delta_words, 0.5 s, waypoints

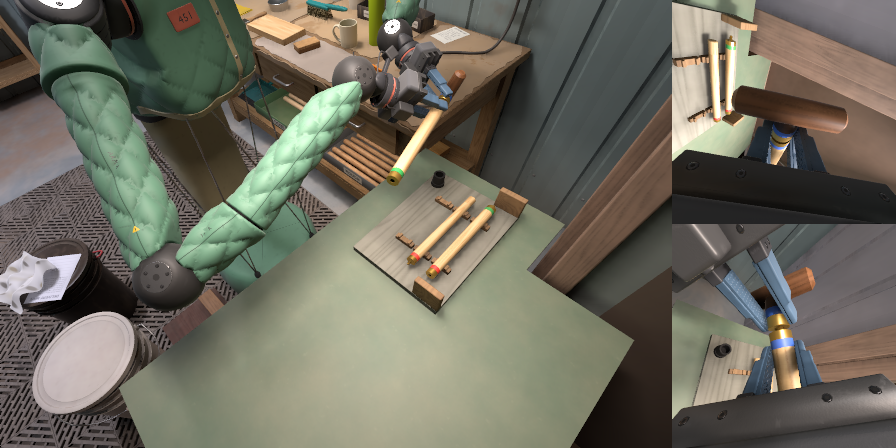R 182 459 647, 85 50 15, 52 -80 -29, 28. L 203 459 690, 45 30 -84, 29 -94 -18, 28. Camera 752, -7 80 60, 100 9 0

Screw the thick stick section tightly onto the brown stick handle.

R up 1 away 1 tipaway 12 tipleft 20 close 28 L up 1 near 1 tipaway 0 close 28
